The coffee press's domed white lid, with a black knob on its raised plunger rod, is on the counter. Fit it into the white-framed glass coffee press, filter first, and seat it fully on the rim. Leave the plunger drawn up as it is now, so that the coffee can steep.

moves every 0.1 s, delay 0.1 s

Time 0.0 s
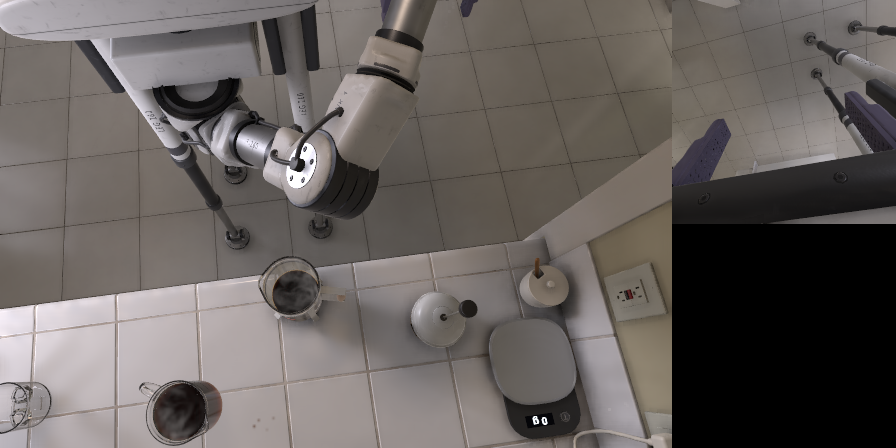C573 R535649378499600500401499486110e500629305

hold
R501504494498500500500
R502510485496499500494
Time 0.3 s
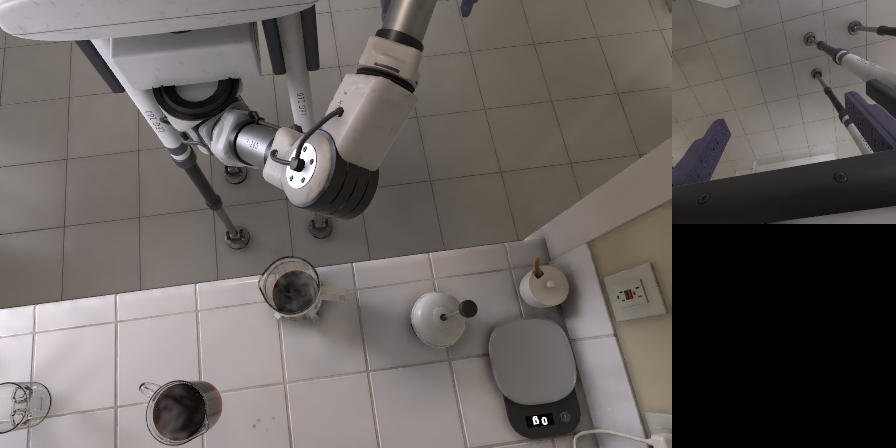C573 R535649378499600500401499486110e500629305

R503517473493499499500
R504523463490499499494
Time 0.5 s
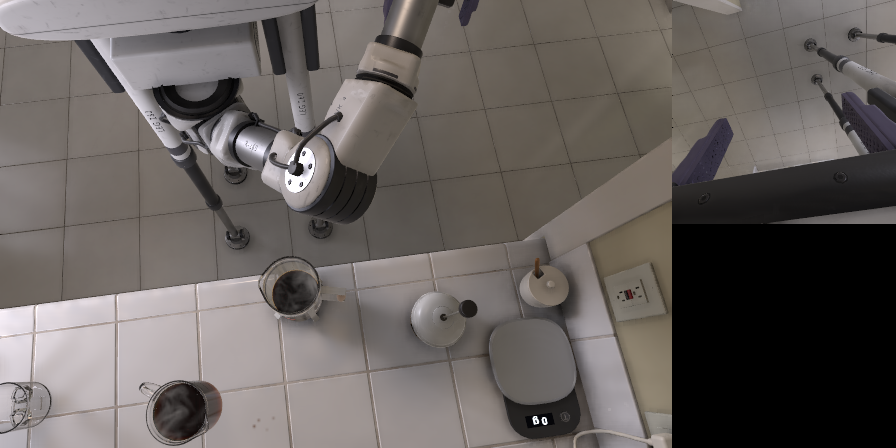C573 R536652373500600495401499485104e499630302

R505528455487498499500
R506531451486498499495e482507479
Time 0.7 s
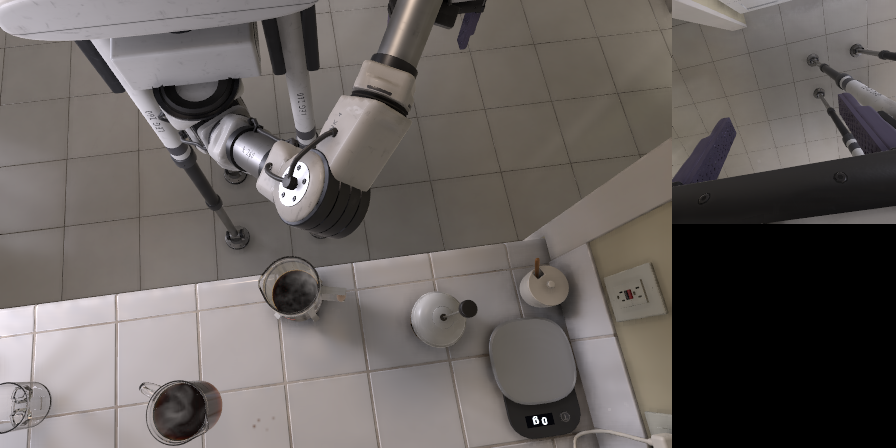C573 R536658364501599486401498484099e497633298

R506532449485498498500e478504480
R506532449485498498495e478505481
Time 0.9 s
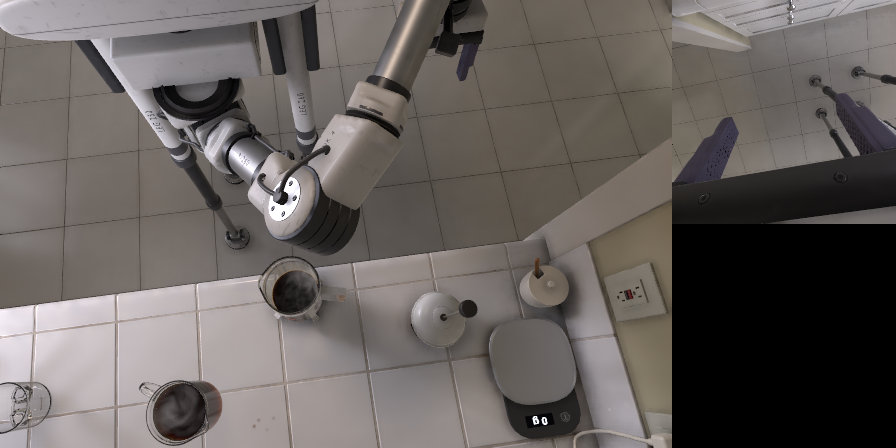C573 R537663356501598479401498483094e495633296

R506532449485498499500e481508482
R506532449485498499496
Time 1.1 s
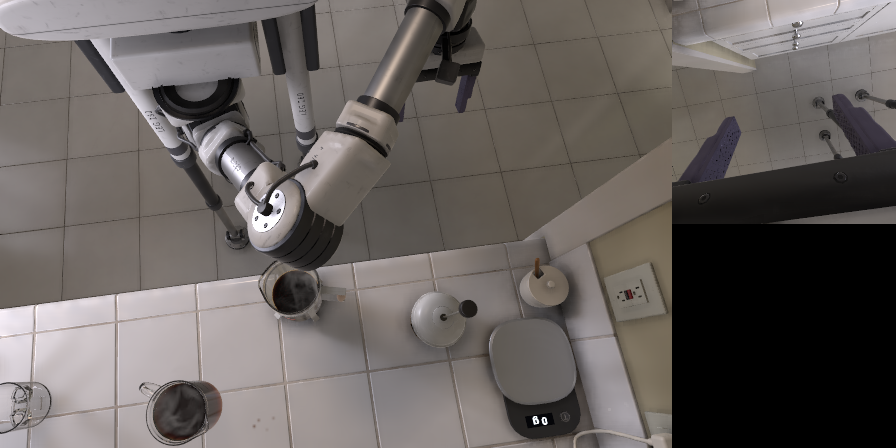C573 R539671343503594466402497482089e488635290

R506531449485498498500
R506531449486498498497
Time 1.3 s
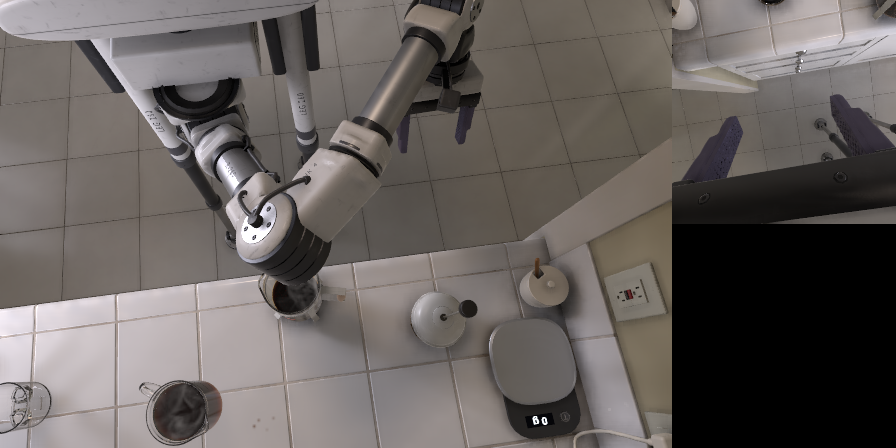C573 R540676335504591459402496481085e486636288

R507530449486498499500
R508530449486498499497
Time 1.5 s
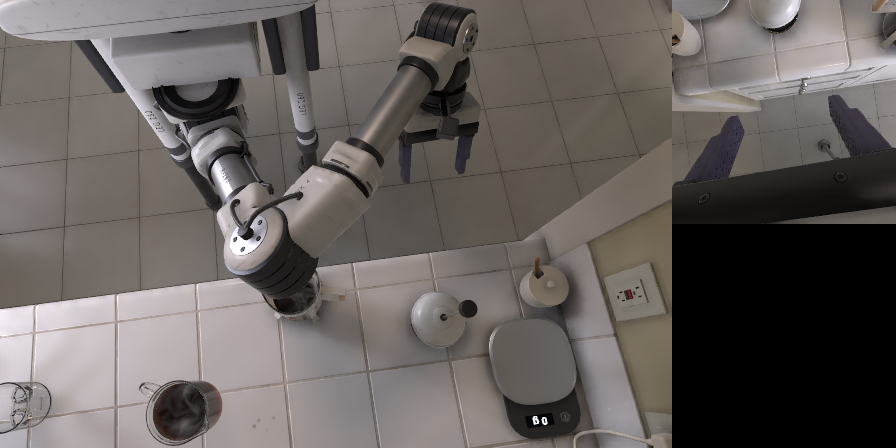C573 R541684322506585448402495480082e481640283

R508530449487498498500
R508529449488498498500
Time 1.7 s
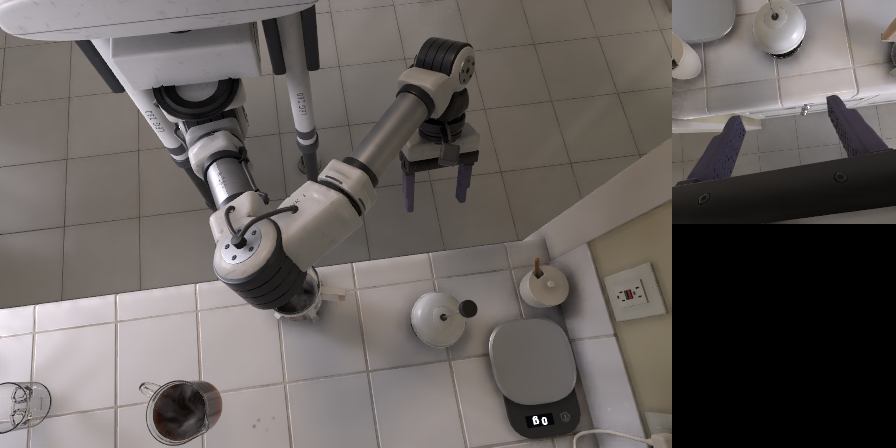C573 R543690312508580441402494479079e477642280

R508527452489498499500e486512489
R508525456490499499500
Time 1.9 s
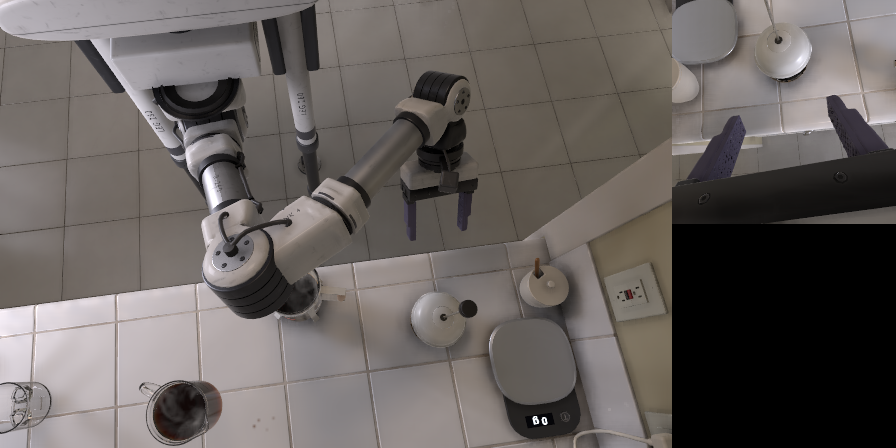C573 R544695304509576436403493478079e475643279

R507520465492499499500
R506514474495499499500
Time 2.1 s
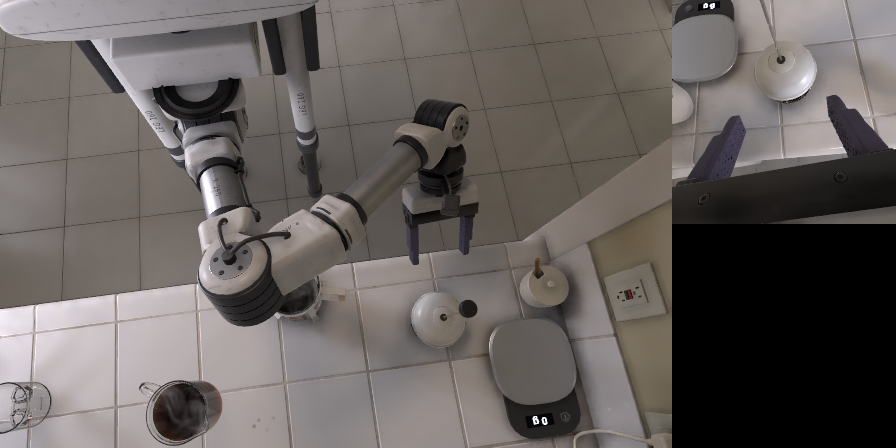C573 R546701294509571430403492478079e472646277

R504508485497499499500
R502503493
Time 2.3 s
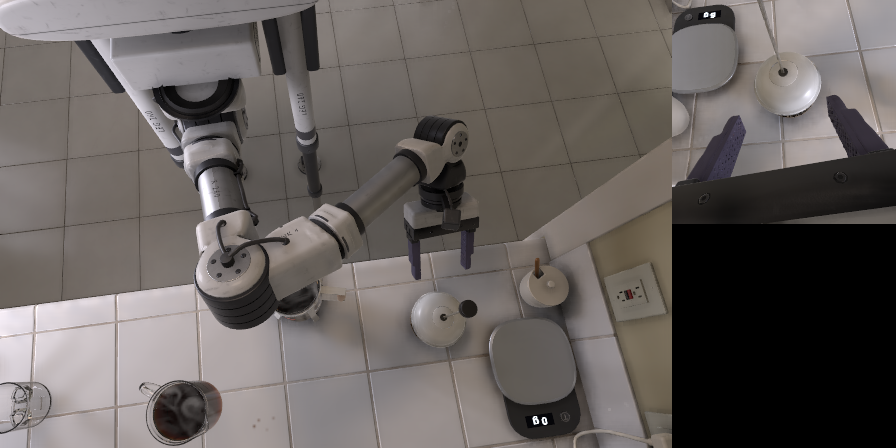C573 R547702291510570429403492478079e472646276

hold
hold
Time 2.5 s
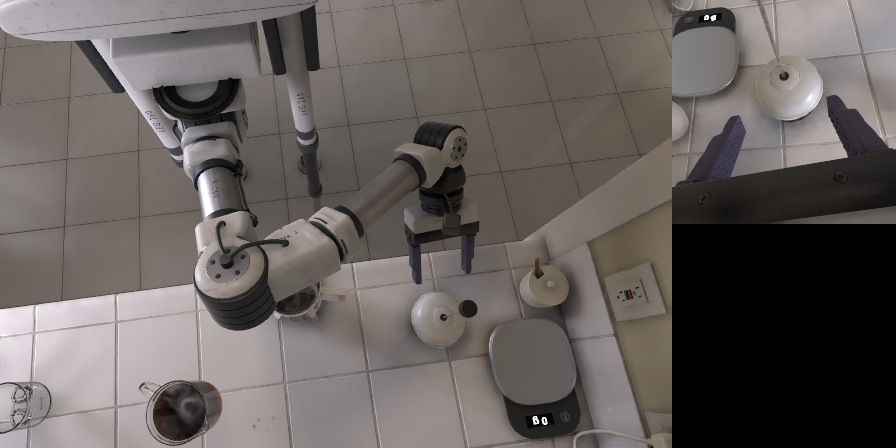C573 R547703290511569429403492478079e471646276

R501501499500500500485
R501505492
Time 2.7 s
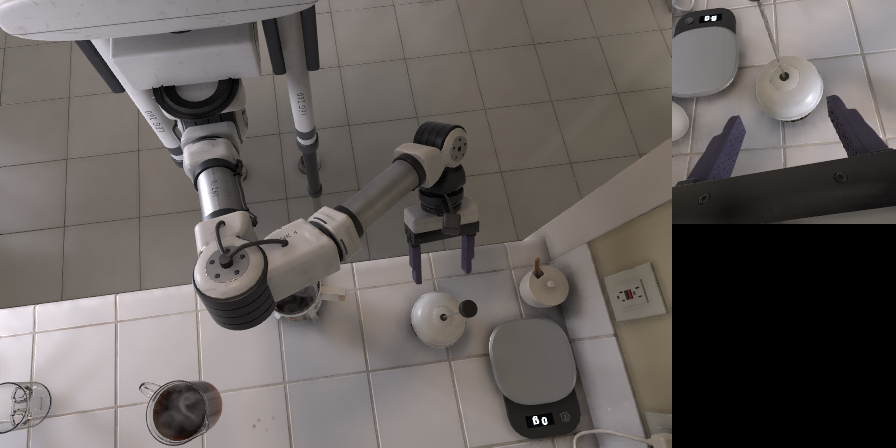C573 R547703290511569429403492478079e471647276

R502509484500500500466
R502512477
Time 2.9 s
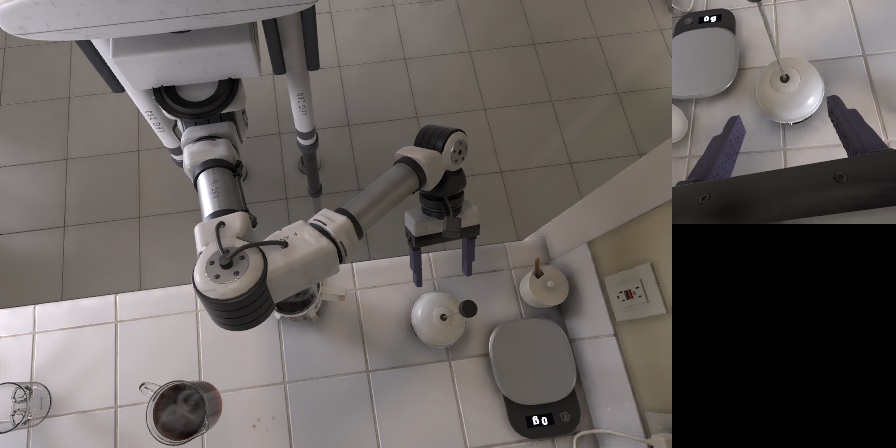C573 R547705287511569429403492478071e470647275

R503514473500500500460
R503514471499500500472
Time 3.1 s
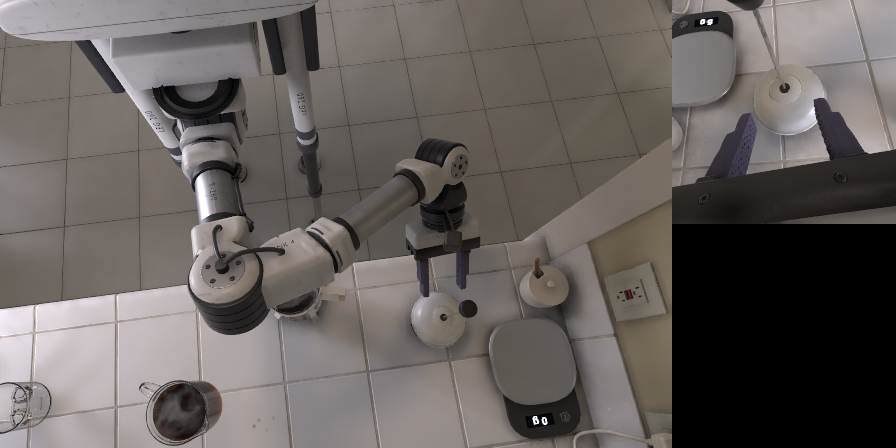C573 R548707283511569429403492478049e469648275

R503512472499500500478e492510494
R503508476
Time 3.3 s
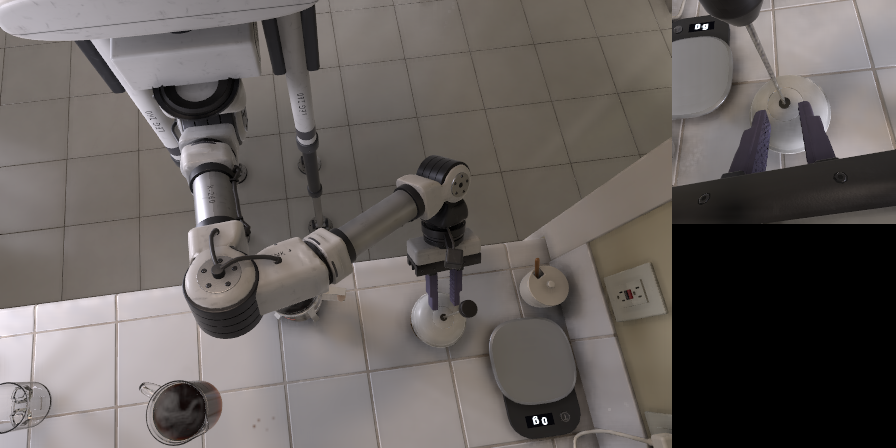C573 R548709277510569428403492478022e467649274

R504504481
R502501489
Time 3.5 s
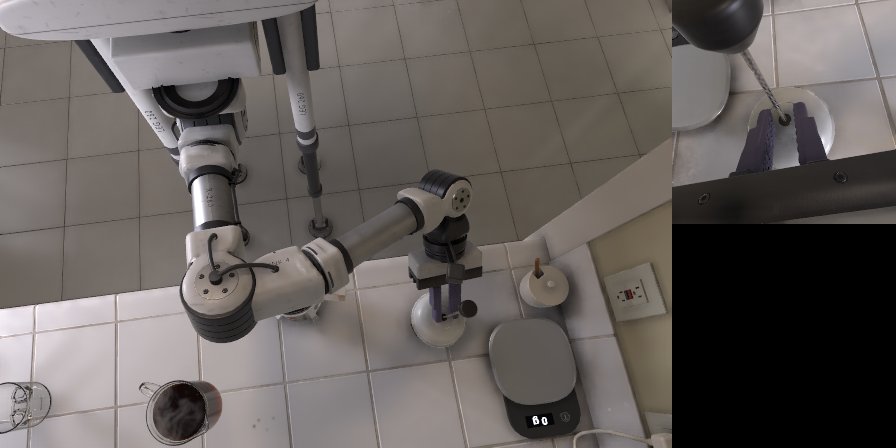C573 R549711271510569428403492478020e465652272

hold
R500500500
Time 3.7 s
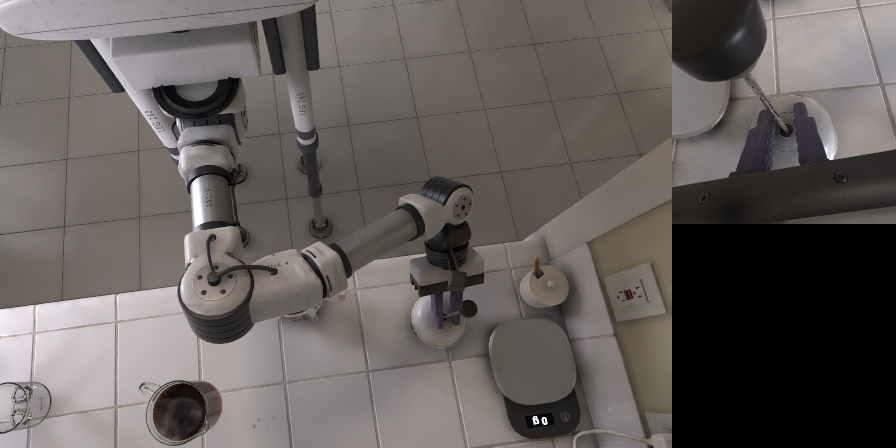C573 R549711270510569428403492478020e465652272

R500500500500500500480
hold
R500500500
hold
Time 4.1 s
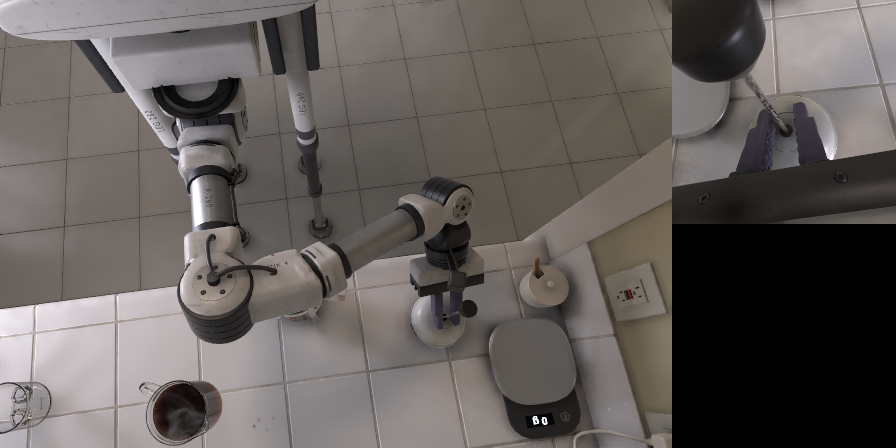C573 R549711270510569428403492478020e465652272

hold
hold
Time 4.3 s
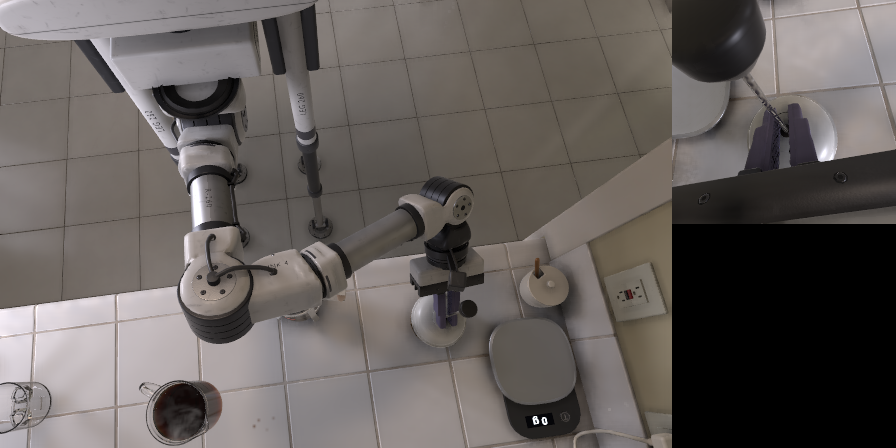C573 R549711270510569428403492478004e465652272

hold
hold
R500491500
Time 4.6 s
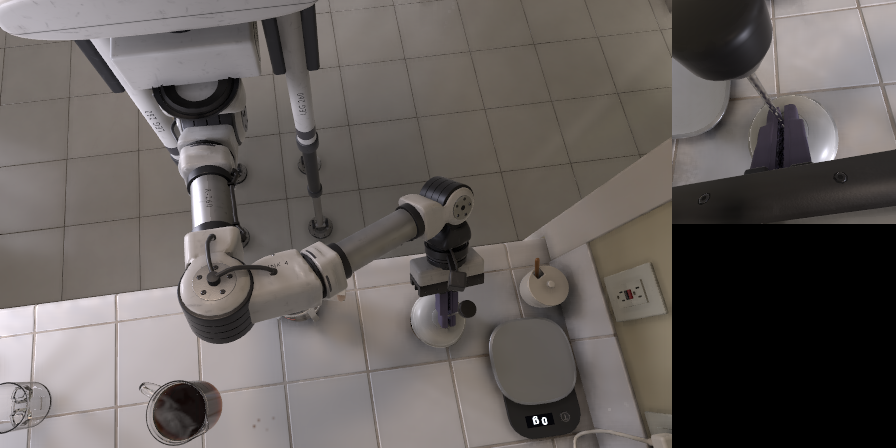C573 R549711270510569428403492478003e465652272

R500480500
R500467500500500498500
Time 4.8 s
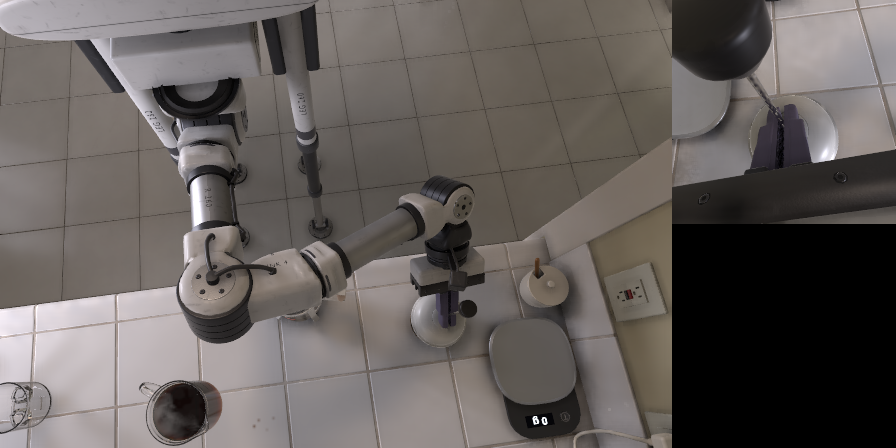C573 R550709270510569428403492478003e465651272

R500458501
R500451501499500497500e490481507
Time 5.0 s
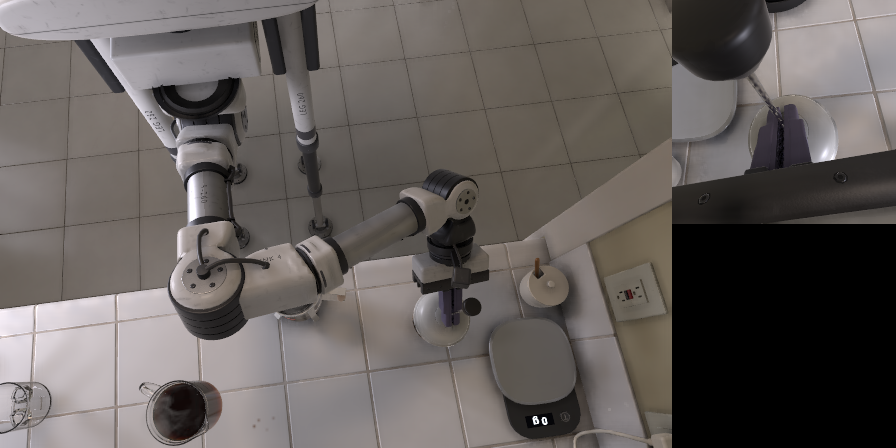C573 R549700270512569428403493478003e462646274

R499448501499500497500e490485506
R497447500499499497500e489496501
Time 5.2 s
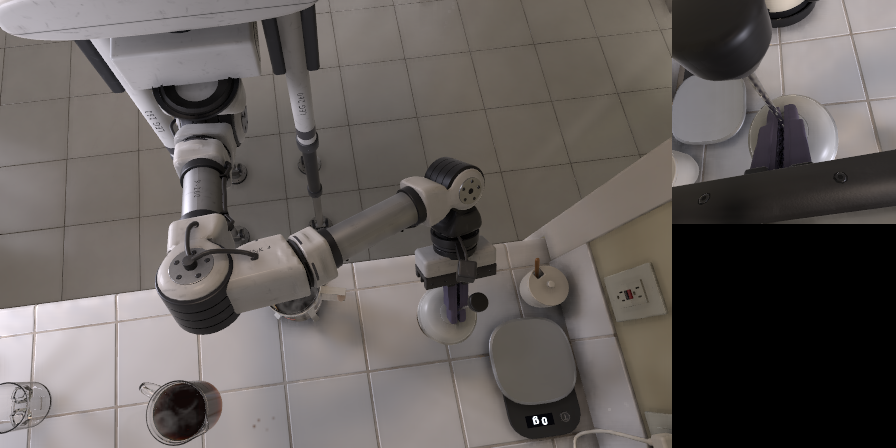C573 R550692271513568428403495478003e461644275

R493447501499497498500e486497500
R485450502499494498500e475493501
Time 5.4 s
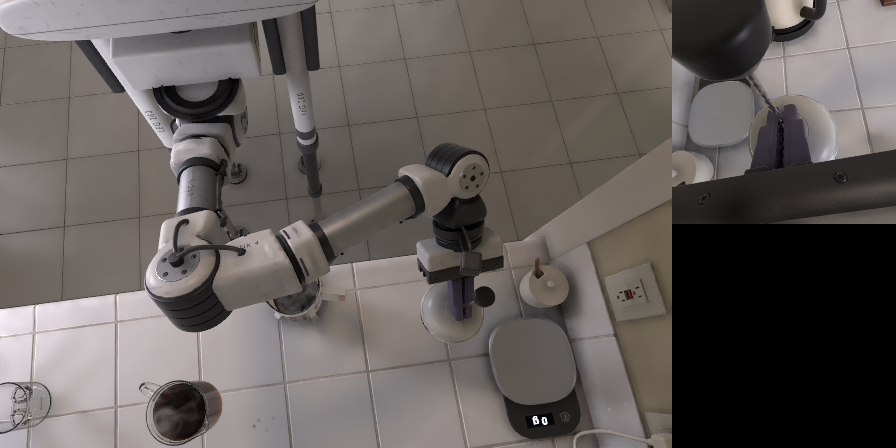C573 R549681271515568428403497477003e459643275

R477454503499490498500e463492502
R468464505500486498500e451501499
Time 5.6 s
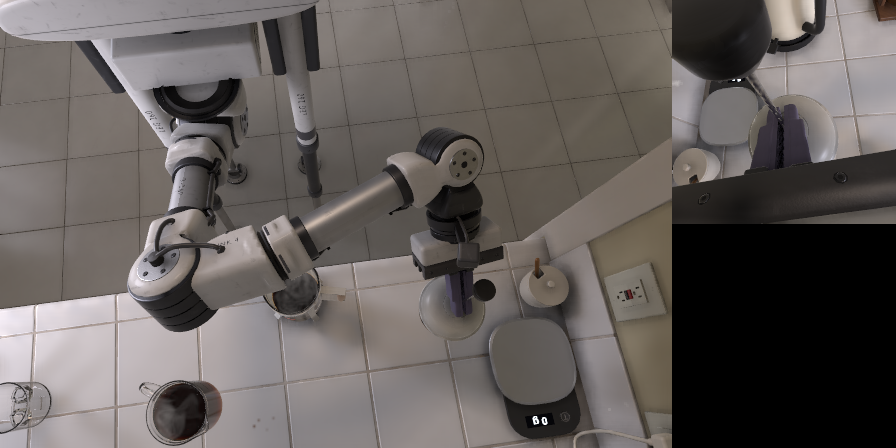C573 R545671271519567429404498472003e454642275

R463474506500483499500e445511498
R460484507500482499500e443520498
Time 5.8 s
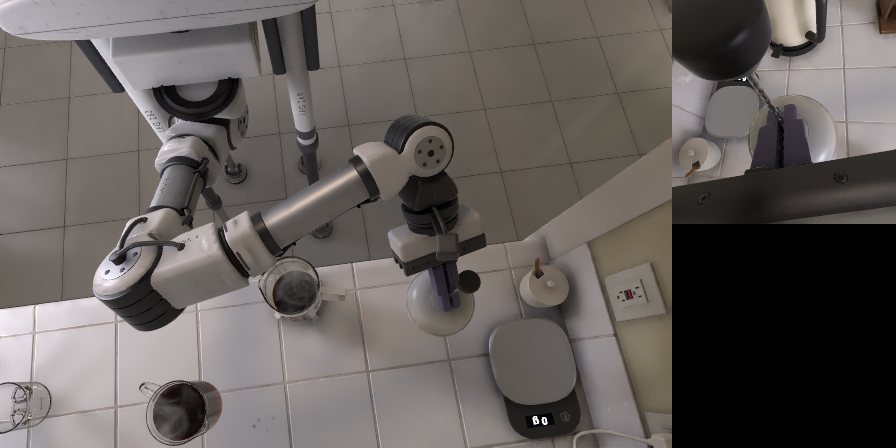C573 R537663273530567432409499458003e439643275

R460490507499482500500e441521503
R463494506500484500500e447523505
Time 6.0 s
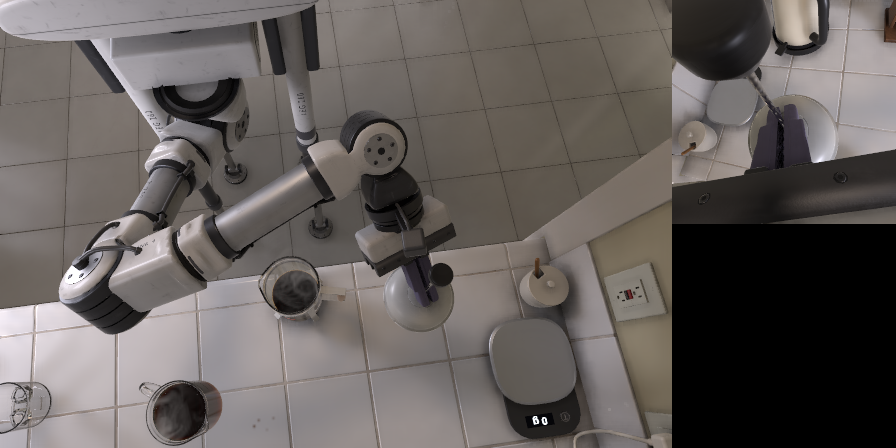C573 R528660274539566436415500447003e427647275

R468497506500486500500
R476498505500489500500
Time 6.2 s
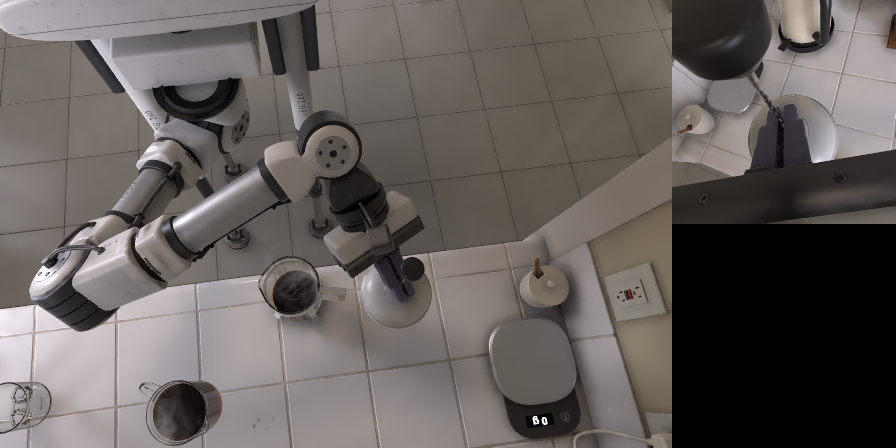C573 R523660275544566440420500441003e421650276

R483499503500492501500
R491499501
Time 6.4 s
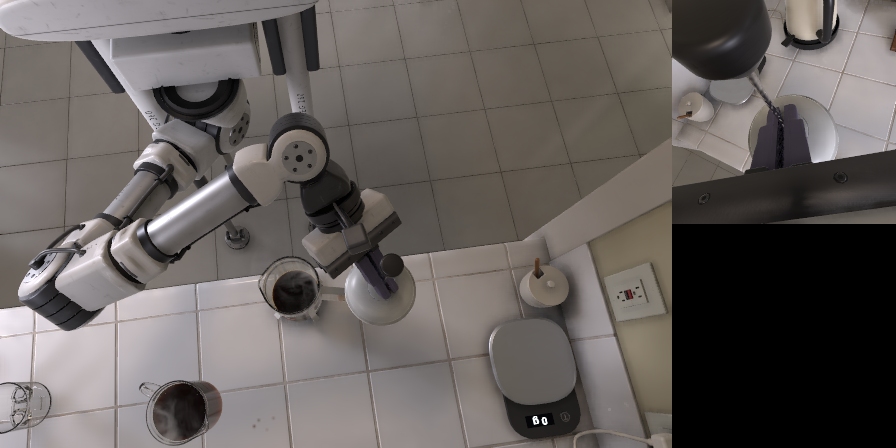C573 R518659276549566443424499435003e415655277

hold
R500501500500500500500
